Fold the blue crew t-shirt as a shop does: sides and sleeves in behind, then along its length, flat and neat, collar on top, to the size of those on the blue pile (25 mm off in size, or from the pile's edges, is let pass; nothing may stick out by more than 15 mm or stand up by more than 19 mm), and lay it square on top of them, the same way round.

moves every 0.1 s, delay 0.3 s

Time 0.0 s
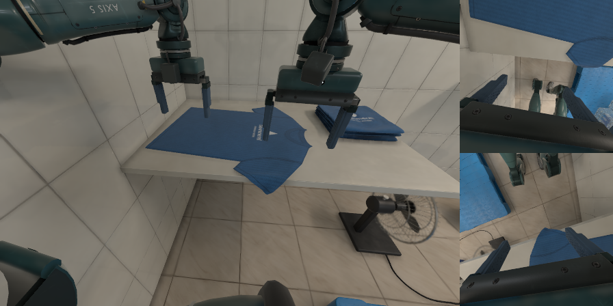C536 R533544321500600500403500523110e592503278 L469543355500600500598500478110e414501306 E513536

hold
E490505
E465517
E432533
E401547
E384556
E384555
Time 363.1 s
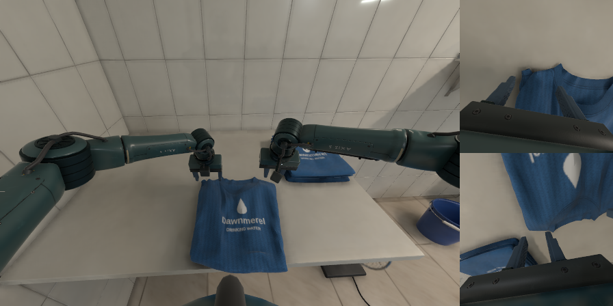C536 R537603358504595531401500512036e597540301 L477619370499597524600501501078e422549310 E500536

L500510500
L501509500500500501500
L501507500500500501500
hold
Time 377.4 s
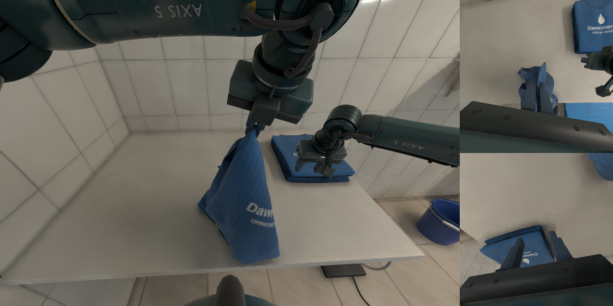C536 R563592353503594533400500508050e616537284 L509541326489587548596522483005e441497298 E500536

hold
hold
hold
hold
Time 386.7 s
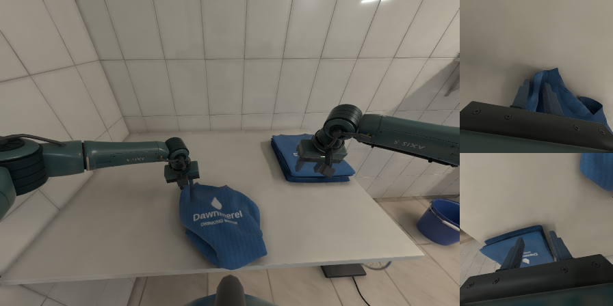C536 R563592353503594533400500508050e616537284 L455622363495597523597500523027e405545303 E500536

L500499500500500500489
hold
hold
hold
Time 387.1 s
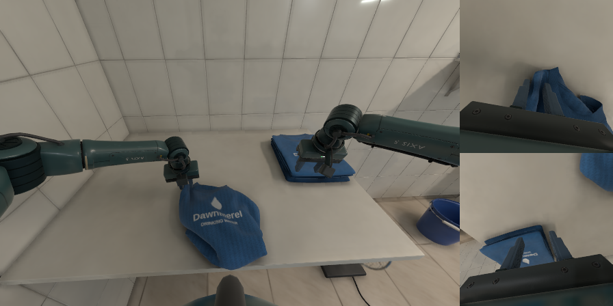C536 R563592353503594533400500508050e616537284 L455621363494597524597501523025e405545303 E500536

L499500500500500500492
hold
hold
L500500500500500500503
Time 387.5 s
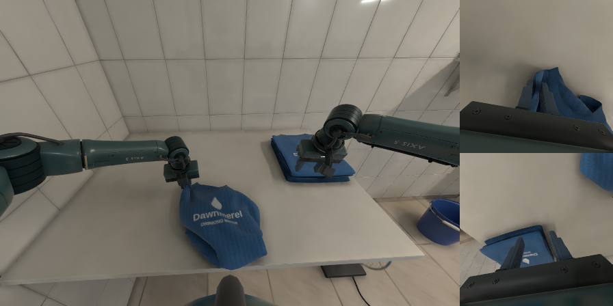C536 R563592353503594533400500508050e616537284 L455621363494597524597501523007e405544303 E500536

L500501500500500500495
hold
hold
hold
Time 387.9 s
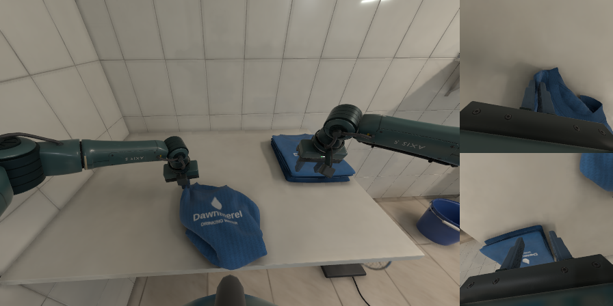C536 R563592353503594533400500508050e616537284 L455621363494597524597501523008e405545303 E500536

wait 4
L501495500
L501490499
L500485498
L500483497500500499500
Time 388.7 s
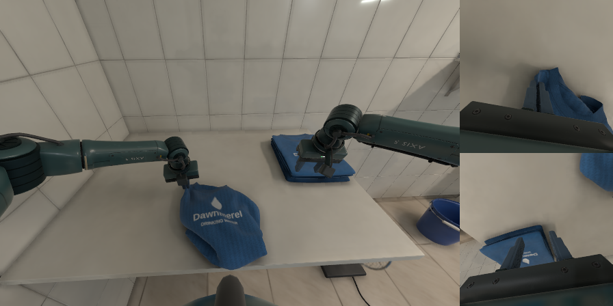C536 R563592353503594533400500508050e616537284 L455621363494597523597501523004e405544303 E500536

L501481497
L501480496
L501480497
L500481497e499488499
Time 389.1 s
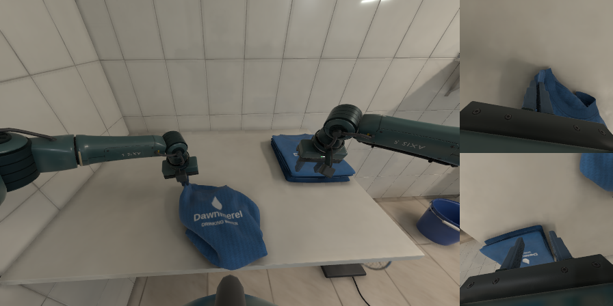C536 R563592353503594533400500508050e616537284 L455614362494597524597500523004e403541302 E500536

L500485498
L500489498
L500494499
L500498500
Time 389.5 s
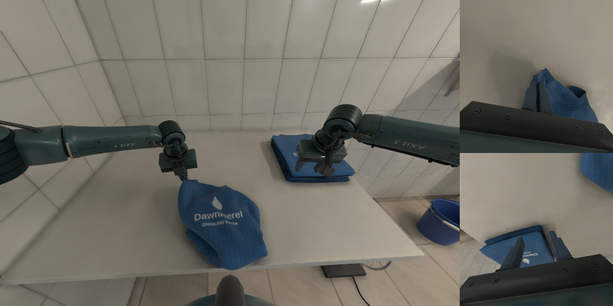C536 R563592353503594533400500508050e616537284 L456606360494597524597500523004e402536301 E500536

hold
hold
hold
hold
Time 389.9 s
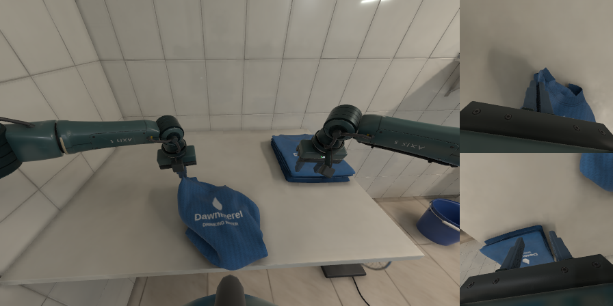C536 R563592353503594533400500508050e616537284 L456604360494597524597500523004e402536301 E500536

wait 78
L501495499
L501490498
L502485497499501499500
L502483496
L503480495500502500500
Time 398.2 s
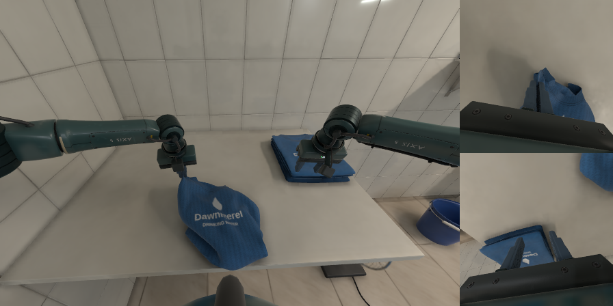C536 R563592353503594533400500508050e616537284 L456602360494597524597500523004e402535301 E500536

L504478495500502500500
L505478494499502500500
L506477493499503500500
L507476492499503500500
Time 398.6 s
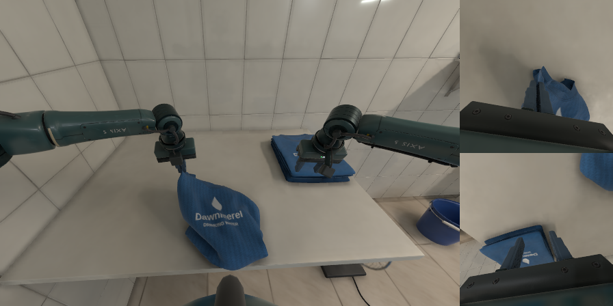C536 R563592353503594533400500508050e616537284 L457593358496597523598500520004e401531300 E500536

L508475491499503500500
L509477490499503500500
L510477490500503500500
L511478490500503500500
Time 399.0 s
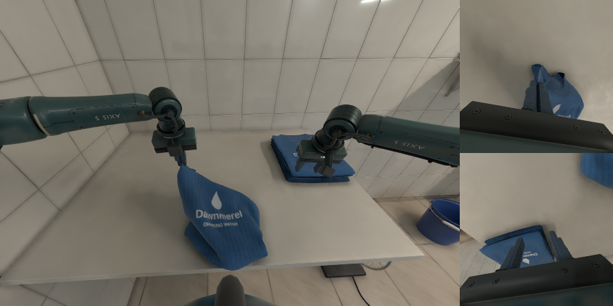C536 R563592353503594533400500508050e616537284 L460583354497597522599500516004e401527299 E500536

L512479490499503500500e505487499
L512481489499503500500e505487499
L512482489499503499500
L511484490499503499500
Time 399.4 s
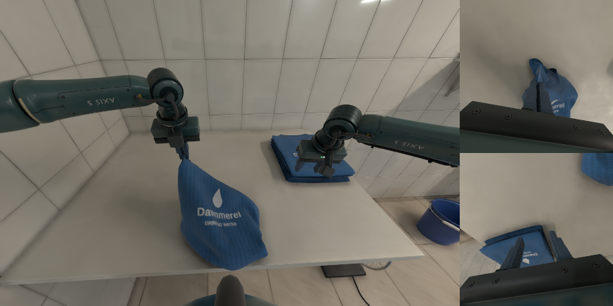C536 R563592353503594533400500508050e616537284 L465573350497598522599500512004e403521298 E500536

L510487491
L509490493500502500500
L507492495
L503495497500501500500
